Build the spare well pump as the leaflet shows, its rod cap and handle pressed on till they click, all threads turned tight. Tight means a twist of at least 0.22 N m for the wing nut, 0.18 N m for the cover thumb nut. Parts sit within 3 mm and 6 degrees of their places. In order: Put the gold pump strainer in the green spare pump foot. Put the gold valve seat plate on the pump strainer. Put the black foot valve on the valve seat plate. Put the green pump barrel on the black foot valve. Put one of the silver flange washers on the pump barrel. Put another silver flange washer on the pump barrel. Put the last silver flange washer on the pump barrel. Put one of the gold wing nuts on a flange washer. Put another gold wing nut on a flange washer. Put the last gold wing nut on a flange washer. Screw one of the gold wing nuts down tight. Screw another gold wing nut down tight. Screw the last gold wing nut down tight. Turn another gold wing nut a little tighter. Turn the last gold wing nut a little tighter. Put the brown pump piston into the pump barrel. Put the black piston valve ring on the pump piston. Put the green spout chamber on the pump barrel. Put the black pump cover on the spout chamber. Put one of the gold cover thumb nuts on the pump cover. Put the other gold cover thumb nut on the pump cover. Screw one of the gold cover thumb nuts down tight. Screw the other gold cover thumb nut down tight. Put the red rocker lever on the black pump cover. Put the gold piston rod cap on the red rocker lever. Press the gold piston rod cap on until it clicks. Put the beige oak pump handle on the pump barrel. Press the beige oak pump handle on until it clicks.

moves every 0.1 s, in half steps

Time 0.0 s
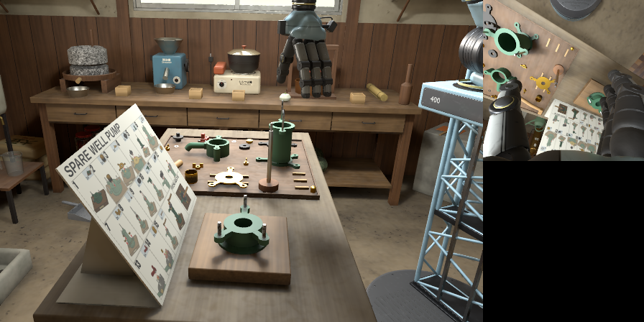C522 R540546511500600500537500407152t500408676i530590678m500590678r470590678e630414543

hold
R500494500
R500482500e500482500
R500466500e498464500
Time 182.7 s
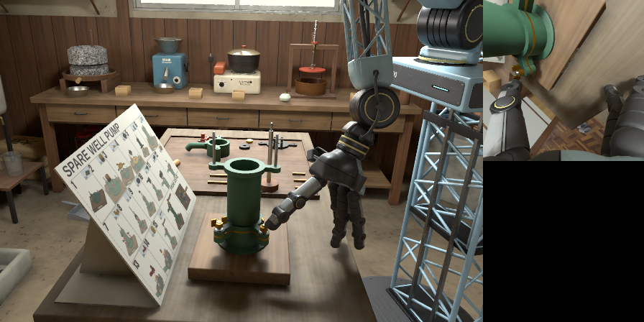C522 R537607427458588480580547537152t500410677i530625657m500591678r470625657e557437478

R468504484t500506502
R464500500t500502501
R466498512t500499500
R473500523t500497499
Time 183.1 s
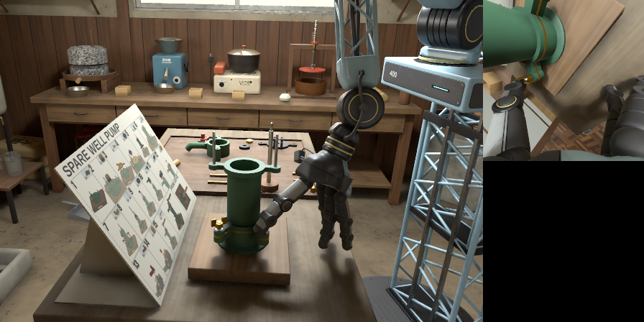C522 R530607427459589480580546539152t500414679i530625657m500591678r470625657e557437479

R482500530t500495498
R494500536t500495498
R506500537t500497498
R521500531t500499499
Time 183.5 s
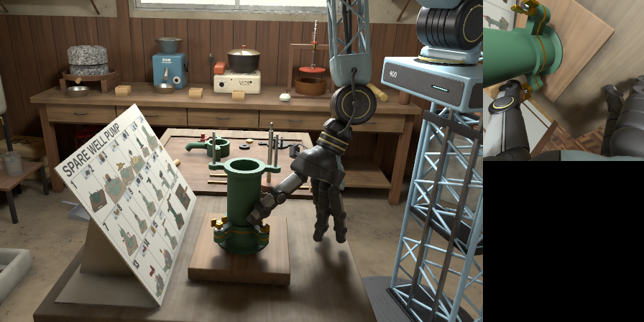C522 R529607434459589480580546539152t500406675i530625657m500591678r470625657e554437484

R532502522t500501500
R535502508
R537502496t500504502
R532502484t500505503
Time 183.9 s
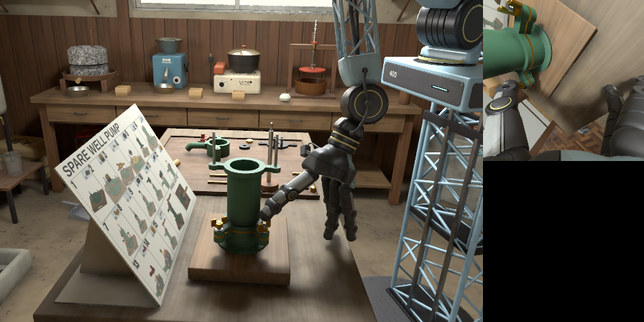C522 R536607435458589480580546538152t500403674i530625657m500591678r470625657e554437485

R527502473t500507503
R514502465
R502504464t500508504
R488504468t500506503
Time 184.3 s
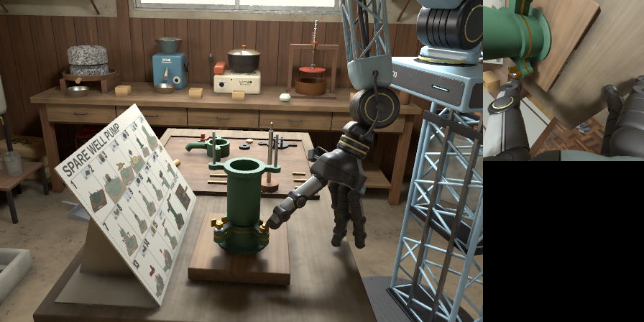C522 R538607428458589480580546537152t500408676i530625657m500591678r470625657e556437480

R474502477t500504502
R469500488
R468502496
R480500502t500499499
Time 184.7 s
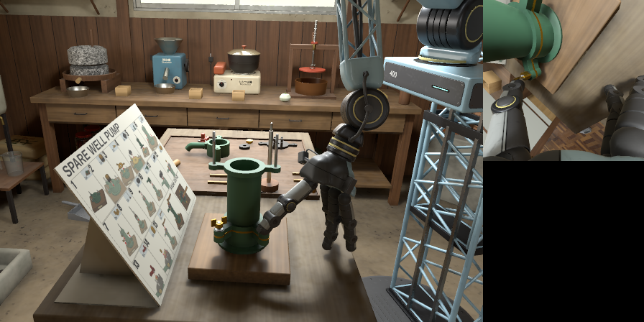C522 R532607426458589480580546538152t500412678i530625657m500591678r470625657e557438479

Rt500498499
Rt500496498
Rt500495498
Rt500495498
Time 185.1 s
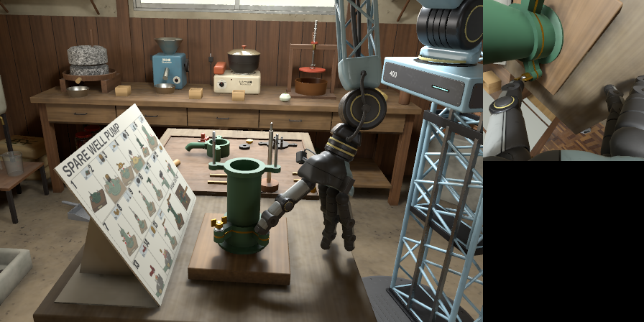C522 R532607426459589480580546539152t500411677i530625657m500591678r470625657e557438479

R504496496t500495498
R511490493t500495498
R512470487500504500500
R506454481500510500500t500499500
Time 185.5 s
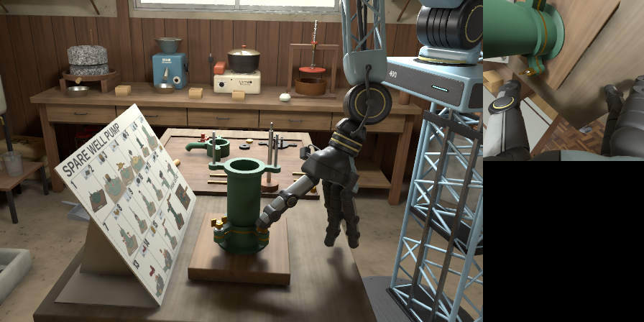C522 R533603424458589481581546537152t500406675i530625657m500591678r470625657e560435478

R495460469500524500500t500501500
R487476458500536500500
R481486452500544500500e532506453
R474490449502550500500e488530479
